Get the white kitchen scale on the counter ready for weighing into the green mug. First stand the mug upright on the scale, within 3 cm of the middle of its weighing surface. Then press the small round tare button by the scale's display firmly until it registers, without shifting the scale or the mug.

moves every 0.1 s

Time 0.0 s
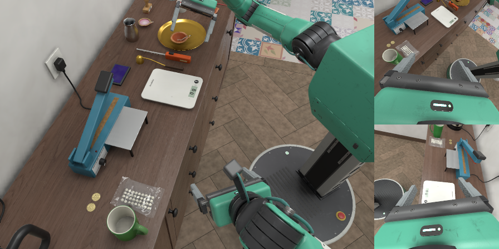C556 R502660444472565430405470511110e568690524 L518650312475568569595501533110e605664249

R502499500 L502499500
Re497502498
Re493507494
Re490512491 L501499499
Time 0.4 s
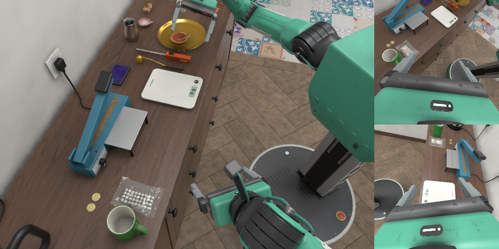C556 R502660444472565430405471511110e567692523 L518650313475568569595501533110e605664249

Re488512489
Re488513489
Re487513488
Re487513487
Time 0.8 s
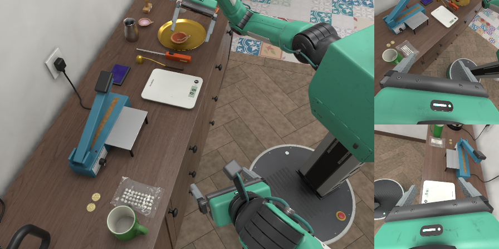C556 R502660444472565430405471511110e562697518 L518650312475568569595501533110e605664249

Re486513485
Re485514484
Re485513483
R501499499e484513482 L503499499
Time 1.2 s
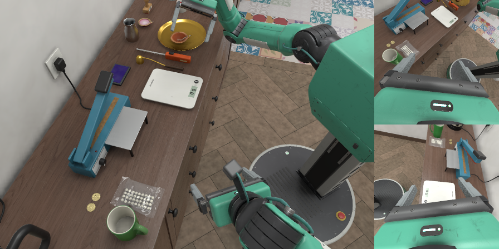C556 R502660444472565430405470511110e556703511 L518650312475568569595501533110e605664249

R498500490502498502500e483507484 L509498491
R495502477504496503500e486497492 L516497481
R493503465506494505500 L523495473
R491505459508492507500 L527494470
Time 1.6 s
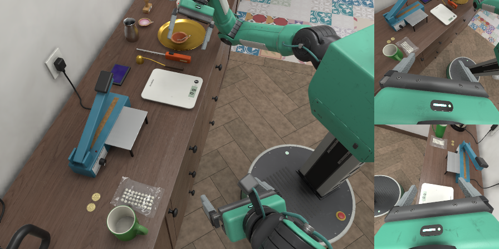C556 R499661433473568432406465502110e550702507 L525649304475568569594501533110e610665245

R488506454509490509500 L525494473
R487506452510489510500 L519495479
R488507456510489510500e481458501 L511498488
R490507462510489509500e476473489 L505499495
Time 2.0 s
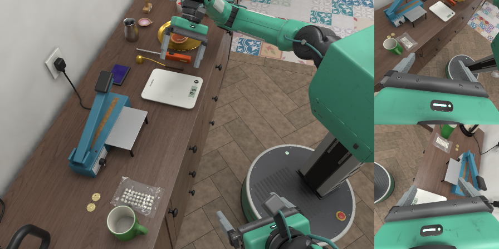C556 R494665415474575439413455482110e544686510 L531648297475568569595501533110e618665241

R489507462509489509500e471486478
R489507461510489509500
R489507460511488510500
R490506460511488510500
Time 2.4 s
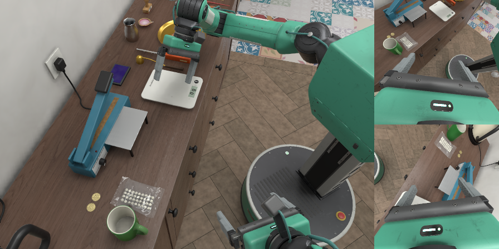C556 R488669398473580447424448460110e530684497 L531648297475568569595501533110e618665241

R490506462511488510500
R491507463511488511500
R490507464511488510500
R490507464511488510500
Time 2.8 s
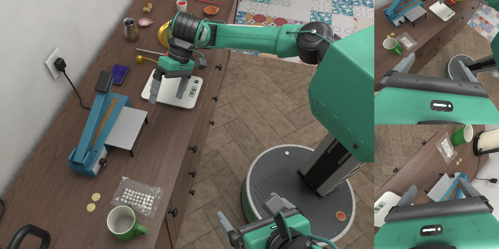C556 R484672383470584455441447439110e519685479 L531647297475568569595501533110e618665240

R490507464511489510500
R490508464511489510500
R490508465511488510500
R489507465511488510500
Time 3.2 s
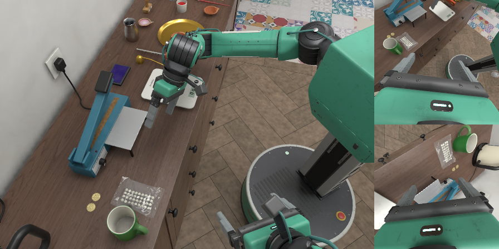C556 R480675369466586463458450424110e513683463 L531648297475568569595501533110e618665240

R489507464511488510500
R490508464510488510500
R490509464510488510500
R489509463511488510500
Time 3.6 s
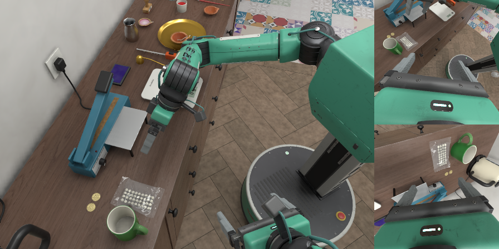C556 R474680352459586471482461410110e509680449 L531648297475568569595501533110e618665240

R488509462511488510500
R488509462511488510500
R488510460511488511500
R487510459511489511500
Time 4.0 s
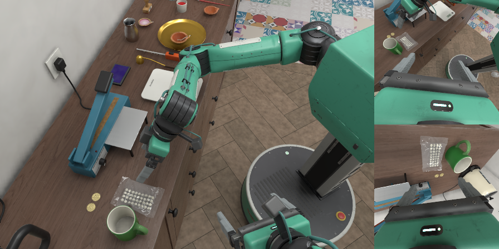C556 R469684335451584477504476403110e508677433 L531648296475568569595501533110e618665240

R487511457510488510500e501489461
R486512454510488510500e503490457
R486512455510489509500e507497455
R488512458509491508500
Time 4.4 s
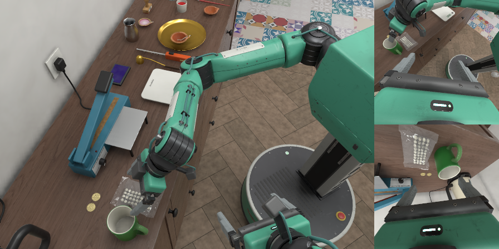C556 R462690316443580481522493403110e509674416 L531648296475568569595501533110e618666240

R490510465506493506500
R492508472504494505500
R495505482502496503500
R498502493
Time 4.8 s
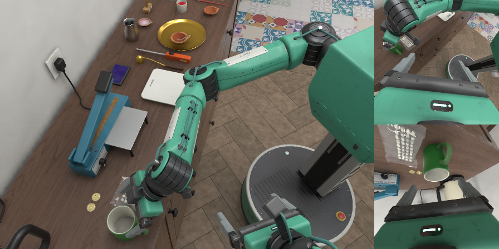C556 R459693305440578482529500404110e512672404 L532648296475568569595501533110e618665240

hold
R501499502500500500500
hold
hold
hold
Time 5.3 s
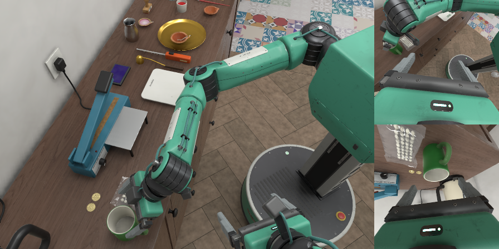C556 R459693305440578482529501404110e513672404 L532648296475568569595501533110e618665240

hold
L501498503
R501498502
hold
hold
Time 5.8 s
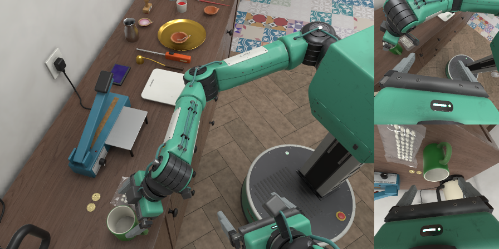C556 R459693306440578482529500404110e513672404 L532647297475568569595501533110e618665240

L501499501
R500501501
R498508500
R494517499
R491525498
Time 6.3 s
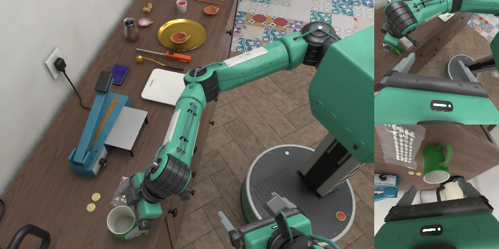C556 R458697305440578482529500404110e513674404 L532647297475568569595501533110e618665240

R490528497
R490528497
R492524498e504508495
R493519499
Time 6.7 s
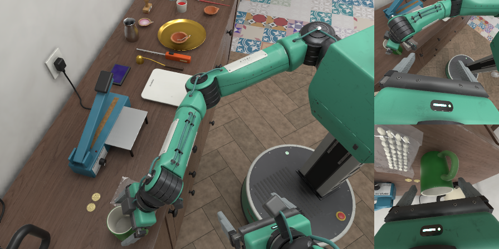C556 R454708303440578482529500404110e514679402 L532647297475568569595501533110e618665240

R495514499499500500460
R498508500499500500460
R500502500500500500460
R501499501500500500460
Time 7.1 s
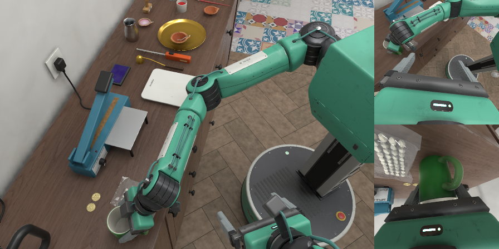C556 R452713303440578482529500404079e515680401 L532647297475568569595501533110e618665240

R501499501500500500490
R501499501500500500490
R501499501500500500490
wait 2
R501488501
R501477502
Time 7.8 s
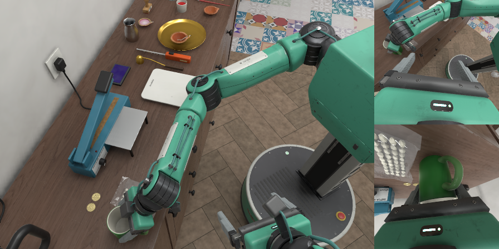C556 R452712303440578482529500404079e515680401 L532647297475568569595501533110e618665240

R502464506
R504459514
R508457527499501501500e490486523
R511463539e488490536
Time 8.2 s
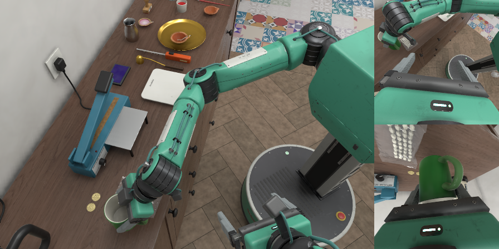C556 R454696308440577482529500404079e512674406 L532647296475568569595501533110e618665240

R513475549500501500500e489498544
R515484554500502500500e491503548
R516493556e494507552
R517497557500502500500e497508552
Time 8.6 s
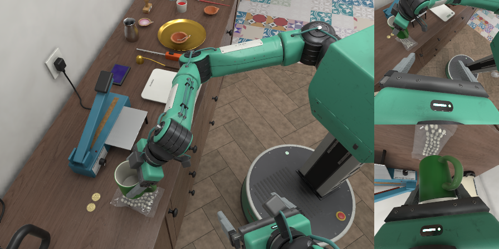C556 R460689329439577482527499404079e508674427 L532647297475568569595501533110e618665240

R516499557500502499500e500508552
R516499558500502499500e502504551
R515500557501503499500
R515500558501503500500
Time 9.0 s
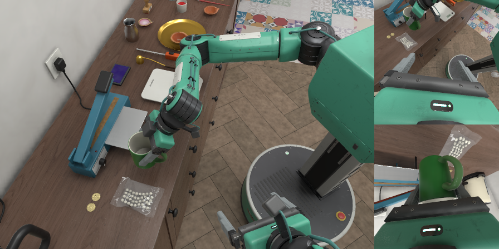C556 R465689350439577484525499403079e509676449 L532647297475568569595501533110e618665240

R514499558500502500500
R513500559500502500500
R511500559500502500500
R510500558500502500500e521494553
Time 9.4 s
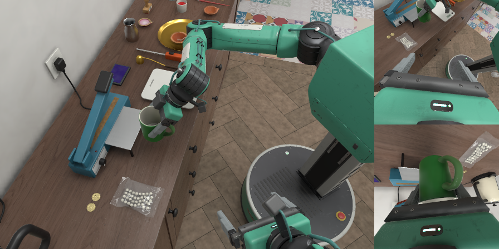C556 R470689374438577486522499403079e514677472 L532647297475568569595501533110e618665240

R509499559500503500500e525491555
R509499558e529489554
R508499558500502500500
R508499558501502500500
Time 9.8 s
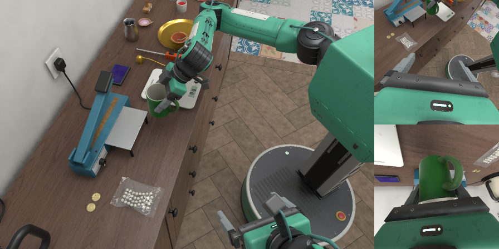C556 R474689401438577487519499402079e527672496 L532647297475568569595501533110e618665240

R507499558501502500500
R506499557500502500500
R506502556
R507507555500502500500
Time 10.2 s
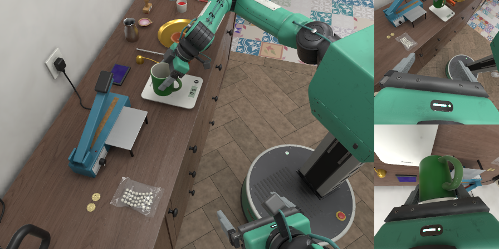C556 R476690426437577489517499401079e546663517 L531647297475568569595501533110e618665241

R507513546
R505518537
R503520522
R503519511
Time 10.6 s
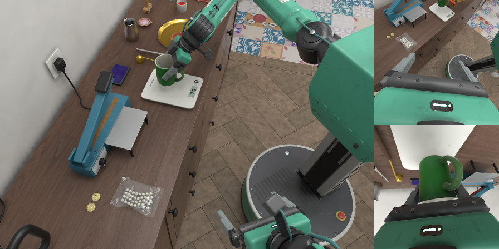C556 R478698442437577489515499401079e562653526 L532647297475568569595501533110e618665241

R502512504
hold
hold
hold
hold
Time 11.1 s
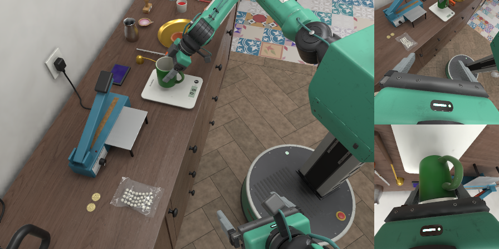C556 R478701443438577490515499401079e563652526 L531647297475568569595501533110e618665241

R502498499
R502497498
R502497497
hold
hold
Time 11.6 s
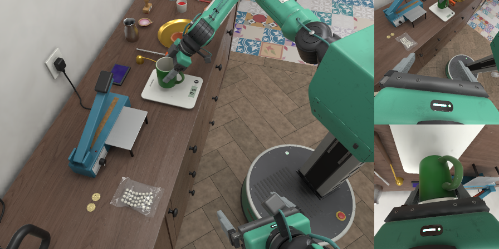C556 R478701442438577490515499401079e562653526 L531647297475568569595501533110e618665241

hold
R502504500
R501510500501500500500
R501512499
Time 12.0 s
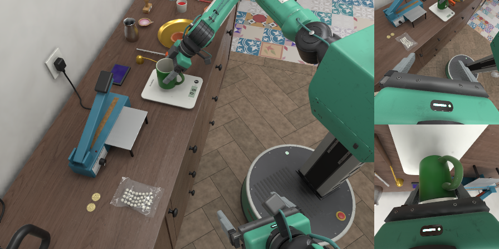C556 R478704442438577490515500401079e562653526 L532647297475568569595501533110e618665241

R501510499
R502509500500501500500
R502508500
R502504500
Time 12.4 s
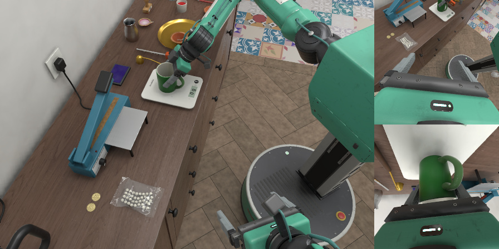C556 R478708442437577491515500401079e561654526 L531647297475568569595501533110e618665241

R502501500
hold
hold
R502502500501500499531
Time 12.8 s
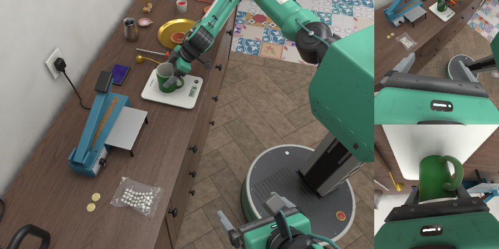C556 R478708442437577491514500401079e561653526 L532647297475568569595501533110e618665241

hold
R501500500500500500500
hold
R506493501
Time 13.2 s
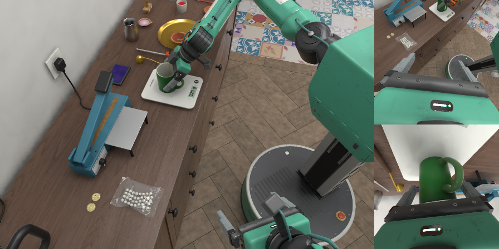C556 R478709442438578491515500401110e561654525 L531647297475568569595501533110e618665241

R515484502500500501500
R525475503e516492506
R533471504501498499500
R540479505501495496460
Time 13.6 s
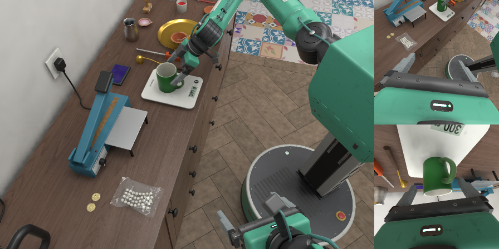C556 R485702443438578491515500401110e568650528 L531647297475568569595501533110e618666241

R545494507502492494460
R544510508502490493460
R537524508502489493460
R530529507501490494460e521489503
